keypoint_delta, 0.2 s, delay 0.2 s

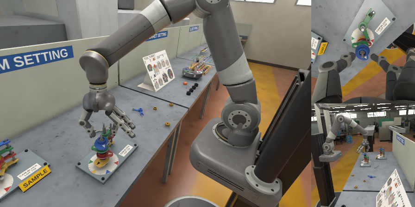R -175 448 519, 2 99 -12, 100 -1 9, 44, tips 0 -34 176, 30 120 160, 0 32 178, -30 120 161. Base. Camera 1482, 4 50 87, 100 -9 0

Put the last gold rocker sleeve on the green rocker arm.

R530462564524501507473502500t500512498i500497502m500481495r500497502
